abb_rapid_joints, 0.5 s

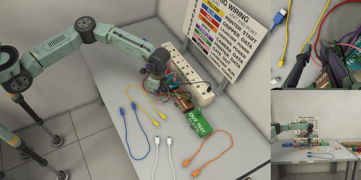R joints -26 98 91 80 -98 -90 -4, 800 -150 59, 0 1 -100, 77 64 0, 22. Torso joints 592. Base. Camera 523 -655 896, 19 54 -82, 94 -33 0
MoveAbsJ [-25.5,97.9,91.3,80.3,-97.8,-90.4,-4.5], vmax, fine, tool0;
g_MoveTo 21.9;
Set_torso [592.2];
Set_base [0.0,0.0,0.0];

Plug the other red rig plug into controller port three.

MoveAbsJ [-25.6,97.2,91.9,80.7,-97.2,-89.6,-4.1], vmax, fine, tool0;
